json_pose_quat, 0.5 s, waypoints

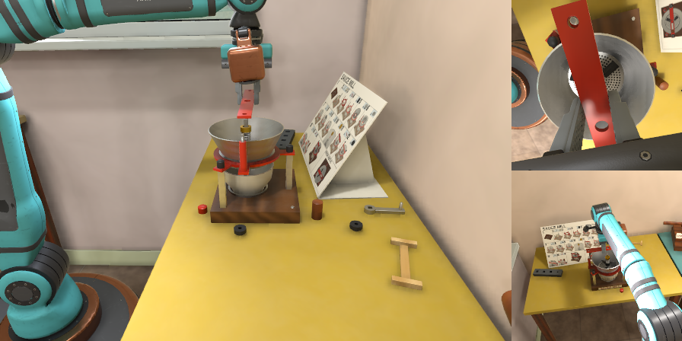R 464 -434 259, -1 0 -100, 53 -85 0, 28. Base. Camera -187 -900 455, 74 51 -43, 56 -83 -2
{"arm": {"position": [0.464, -0.434, 0.259], "rotation": [0.001, -0.962, -0.273, 0.002], "gripper": 0.028}, "base": [0.000, 0.000, 0.000]}

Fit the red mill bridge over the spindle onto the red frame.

{"arm": {"position": [0.465, -0.427, 0.245], "rotation": [0.001, -0.963, -0.270, -0.003], "gripper": 0.018}}
